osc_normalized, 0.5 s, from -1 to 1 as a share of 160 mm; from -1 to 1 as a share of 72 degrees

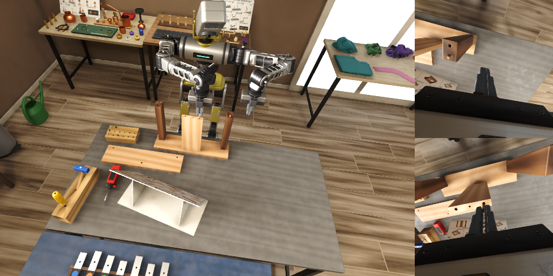R 511 53 1098, 0 0 -100, -3 100 0, 6. L 459 293 1109, 0 0 -100, -4 100 0, 0. Base. Camera 1321 153 1921, -63 -4 -78, -15 99 8

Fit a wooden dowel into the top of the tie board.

[0.005, 0.001, -0.117, 0.000, 0.000, 0.000, 1.00, 0.000, 0.000, 0.000, 0.000, 0.000, 0.000, 1.00, 0.000, 0.000, 0.000]
